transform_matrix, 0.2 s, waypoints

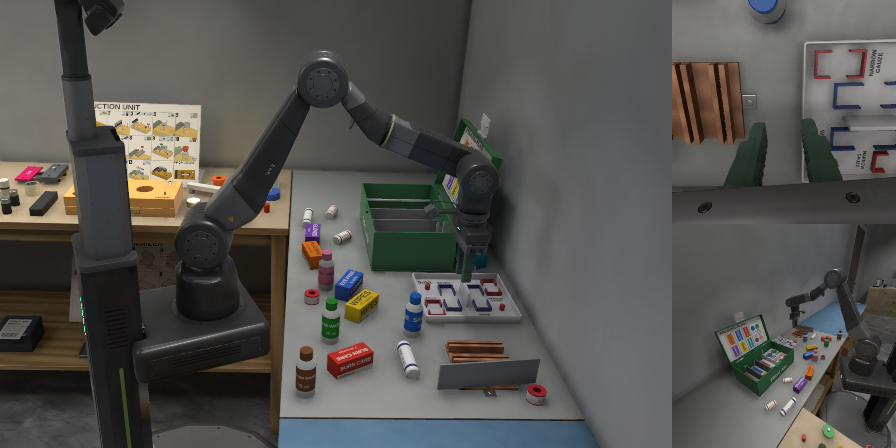R 549 -295 949, 0 0 -100, 31 95 0, 28. Base. Camera -279 -1318 1642, 41 81 -42, 90 -43 4
matrix: -0.950 0.311 0.000 0.549 0.311 0.950 0.002 -0.295 0.000 0.002 -1.000 0.949; gripper: 0.028
base: 0.000 0.000 0.000

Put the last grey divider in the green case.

matrix: -0.953 0.304 -0.003 0.535 0.304 0.953 -0.005 -0.348 0.002 -0.006 -1.000 0.950
